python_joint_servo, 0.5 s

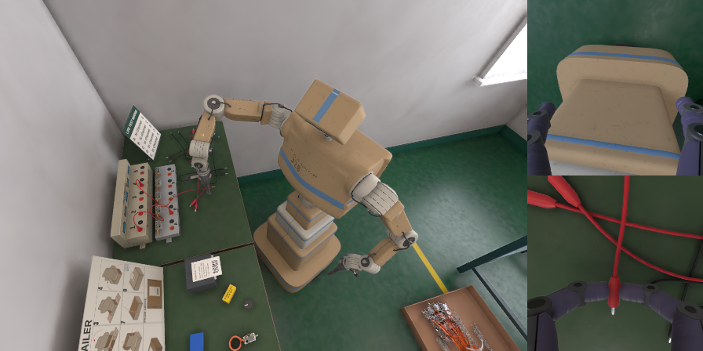R joints 106 40 -122 91 -68 11 -107, 417 -346 829, -2 -1 -100, -38 -92 2, 7, tips 0 -13 129, 0 11 129. L joints -32 28 -7 84 -44 -37 -123, 26 314 501, -13 -23 -96, 99 7 -15, 126, tips 0 75 146, 0 -74 147. Torso joints 447. Base. Camera 650 382 1890, -39 -47 -80, -79 61 2
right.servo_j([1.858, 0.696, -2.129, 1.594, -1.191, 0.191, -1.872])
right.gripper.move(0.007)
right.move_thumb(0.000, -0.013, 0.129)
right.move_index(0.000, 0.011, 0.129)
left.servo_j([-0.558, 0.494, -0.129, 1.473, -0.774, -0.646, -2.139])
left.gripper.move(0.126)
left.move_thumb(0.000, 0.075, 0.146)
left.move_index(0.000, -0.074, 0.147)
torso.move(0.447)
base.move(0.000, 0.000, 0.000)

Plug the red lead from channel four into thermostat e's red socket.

right.servo_j([1.887, 0.706, -2.126, 1.637, -1.209, 0.148, -1.836])
right.gripper.move(0.000)
right.move_thumb(0.000, 0.000, 0.123)
right.move_index(0.000, -0.007, 0.119)
